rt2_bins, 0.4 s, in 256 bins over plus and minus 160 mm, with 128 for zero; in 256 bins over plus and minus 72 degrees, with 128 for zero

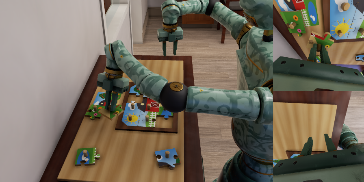R 435 -302 1027, -1 0 -100, -96 -26 1, 38. L 641 117 1009, 13 30 -95, -93 37 -2, 13. Base. Camera 399 927 1655, 14 -81 -57, -99 -14 -5

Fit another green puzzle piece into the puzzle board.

0 128 128 128 128 128 128 166 77 89 128 128 128 197 254 128 128 128
